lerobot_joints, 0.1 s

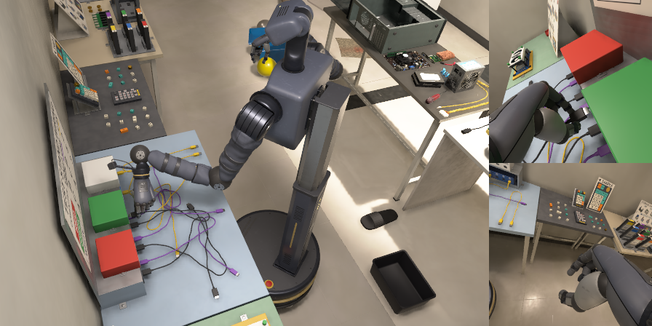R joints -16 50 40 121 84 -90 -12, 367 -398 294, -9 18 -98, 90 43 0, 16, tips 15 25 125, 15 69 126, 7 43 74, -10 40 66, -22 39 60. L joints 15 5 26 96 -47 -112 100, 383 514 128, 10 21 -97, 78 -63 -5, 5, tips 16 -34 124, 15 -63 126, 7 -45 63, -10 -43 56, -22 -42 50. Torso joints 821. Base. Camera -358 1142 1423, 30 -60 -74, -87 -49 5
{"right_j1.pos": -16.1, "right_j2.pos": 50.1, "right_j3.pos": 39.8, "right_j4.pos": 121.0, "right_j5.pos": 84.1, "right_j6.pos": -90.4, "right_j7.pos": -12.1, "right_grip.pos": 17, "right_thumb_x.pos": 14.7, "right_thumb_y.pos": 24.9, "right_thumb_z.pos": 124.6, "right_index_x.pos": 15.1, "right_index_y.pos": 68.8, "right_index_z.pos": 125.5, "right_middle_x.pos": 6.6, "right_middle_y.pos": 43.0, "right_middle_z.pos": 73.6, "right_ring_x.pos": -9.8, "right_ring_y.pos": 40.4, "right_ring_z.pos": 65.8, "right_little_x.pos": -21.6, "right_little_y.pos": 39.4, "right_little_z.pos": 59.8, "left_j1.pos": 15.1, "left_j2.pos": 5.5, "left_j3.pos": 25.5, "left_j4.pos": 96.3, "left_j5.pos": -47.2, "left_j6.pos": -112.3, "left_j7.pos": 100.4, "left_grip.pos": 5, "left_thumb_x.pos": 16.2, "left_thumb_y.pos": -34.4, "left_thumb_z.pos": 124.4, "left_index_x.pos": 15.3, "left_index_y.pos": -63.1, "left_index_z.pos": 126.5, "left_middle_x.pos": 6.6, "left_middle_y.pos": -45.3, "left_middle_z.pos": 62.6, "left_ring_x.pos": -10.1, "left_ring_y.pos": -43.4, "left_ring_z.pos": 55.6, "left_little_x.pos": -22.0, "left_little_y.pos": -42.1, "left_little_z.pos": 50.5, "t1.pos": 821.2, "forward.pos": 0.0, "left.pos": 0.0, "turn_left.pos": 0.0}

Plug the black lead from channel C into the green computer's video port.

{"right_j1.pos": -16.1, "right_j2.pos": 50.1, "right_j3.pos": 39.8, "right_j4.pos": 121.0, "right_j5.pos": 84.1, "right_j6.pos": -90.4, "right_j7.pos": -12.2, "right_grip.pos": 16, "right_thumb_x.pos": 14.8, "right_thumb_y.pos": 25.4, "right_thumb_z.pos": 124.2, "right_index_x.pos": 14.9, "right_index_y.pos": 69.0, "right_index_z.pos": 125.5, "right_middle_x.pos": 6.6, "right_middle_y.pos": 43.2, "right_middle_z.pos": 73.8, "right_ring_x.pos": -9.9, "right_ring_y.pos": 40.4, "right_ring_z.pos": 65.7, "right_little_x.pos": -21.3, "right_little_y.pos": 39.2, "right_little_z.pos": 59.3, "left_j1.pos": 15.2, "left_j2.pos": 5.5, "left_j3.pos": 25.6, "left_j4.pos": 96.2, "left_j5.pos": -47.2, "left_j6.pos": -112.1, "left_j7.pos": 100.4, "left_grip.pos": 0, "left_thumb_x.pos": 18.2, "left_thumb_y.pos": -57.5, "left_thumb_z.pos": 115.4, "left_index_x.pos": 20.1, "left_index_y.pos": -36.5, "left_index_z.pos": 115.9, "left_middle_x.pos": 6.5, "left_middle_y.pos": -45.4, "left_middle_z.pos": 62.1, "left_ring_x.pos": -10.2, "left_ring_y.pos": -43.6, "left_ring_z.pos": 55.5, "left_little_x.pos": -21.3, "left_little_y.pos": -41.3, "left_little_z.pos": 50.9, "t1.pos": 821.2, "forward.pos": 0.2, "left.pos": 0.0, "turn_left.pos": 0.0}
